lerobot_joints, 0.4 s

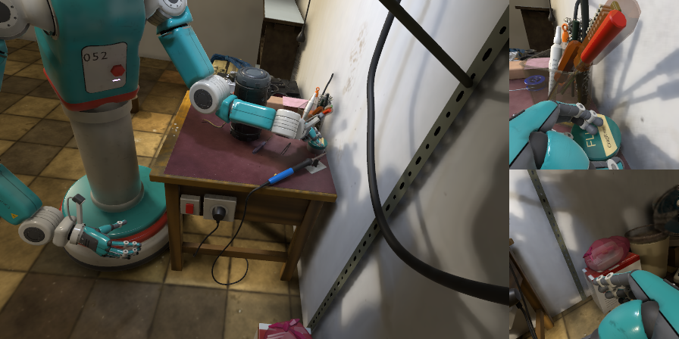R joints 27 37 -60 61 15 37 94, 329 -93 376, 8 94 -34, 100 -8 0, 63, tips 10 -8 81, 14 69 82, 3 70 83, -8 70 80, -19 69 68. L joints 49 9 25 62 -59 -68 142, 434 420 494, 59 55 -59, 72 -68 8, 30, tips 10 -11 82, 15 -51 83, 4 -51 82, -6 -26 44, -14 -26 39. Torso joints 19. Camera 749 -223 928, -49 59 -64, 69 71 14
{"right_j1.pos": 26.9, "right_j2.pos": 37.2, "right_j3.pos": -60.2, "right_j4.pos": 61.4, "right_j5.pos": 14.8, "right_j6.pos": 37.3, "right_j7.pos": 94.3, "right_grip.pos": 100, "right_thumb_x.pos": 9.8, "right_thumb_y.pos": -7.6, "right_thumb_z.pos": 81.3, "right_index_x.pos": 13.9, "right_index_y.pos": 69.4, "right_index_z.pos": 82.1, "right_middle_x.pos": 2.6, "right_middle_y.pos": 69.9, "right_middle_z.pos": 82.7, "right_ring_x.pos": -8.3, "right_ring_y.pos": 70.1, "right_ring_z.pos": 80.3, "right_little_x.pos": -18.6, "right_little_y.pos": 68.6, "right_little_z.pos": 67.6, "left_j1.pos": 48.6, "left_j2.pos": 9.1, "left_j3.pos": 24.6, "left_j4.pos": 62.5, "left_j5.pos": -58.6, "left_j6.pos": -67.8, "left_j7.pos": 142.0, "left_grip.pos": 48, "left_thumb_x.pos": 9.6, "left_thumb_y.pos": -10.8, "left_thumb_z.pos": 82.1, "left_index_x.pos": 15.4, "left_index_y.pos": -51.4, "left_index_z.pos": 83.0, "left_middle_x.pos": 3.9, "left_middle_y.pos": -50.8, "left_middle_z.pos": 82.4, "left_ring_x.pos": -6.5, "left_ring_y.pos": -26.3, "left_ring_z.pos": 43.6, "left_little_x.pos": -14.0, "left_little_y.pos": -25.7, "left_little_z.pos": 39.1, "t1.pos": 18.8}

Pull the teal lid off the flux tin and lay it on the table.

{"right_j1.pos": 27.0, "right_j2.pos": 37.1, "right_j3.pos": -60.3, "right_j4.pos": 61.4, "right_j5.pos": 14.8, "right_j6.pos": 37.3, "right_j7.pos": 94.4, "right_grip.pos": 100, "right_thumb_x.pos": 9.8, "right_thumb_y.pos": -7.6, "right_thumb_z.pos": 81.3, "right_index_x.pos": 13.9, "right_index_y.pos": 69.4, "right_index_z.pos": 82.1, "right_middle_x.pos": 2.6, "right_middle_y.pos": 69.8, "right_middle_z.pos": 82.7, "right_ring_x.pos": -8.3, "right_ring_y.pos": 70.0, "right_ring_z.pos": 80.3, "right_little_x.pos": -18.6, "right_little_y.pos": 68.6, "right_little_z.pos": 67.6, "left_j1.pos": 48.7, "left_j2.pos": 9.3, "left_j3.pos": 24.5, "left_j4.pos": 61.3, "left_j5.pos": -58.8, "left_j6.pos": -67.3, "left_j7.pos": 142.8, "left_grip.pos": 49, "left_thumb_x.pos": 9.7, "left_thumb_y.pos": -10.6, "left_thumb_z.pos": 82.1, "left_index_x.pos": 15.4, "left_index_y.pos": -51.4, "left_index_z.pos": 83.0, "left_middle_x.pos": 4.3, "left_middle_y.pos": -51.8, "left_middle_z.pos": 83.2, "left_ring_x.pos": -6.5, "left_ring_y.pos": -26.3, "left_ring_z.pos": 43.7, "left_little_x.pos": -13.5, "left_little_y.pos": -25.7, "left_little_z.pos": 39.1, "t1.pos": 18.7}
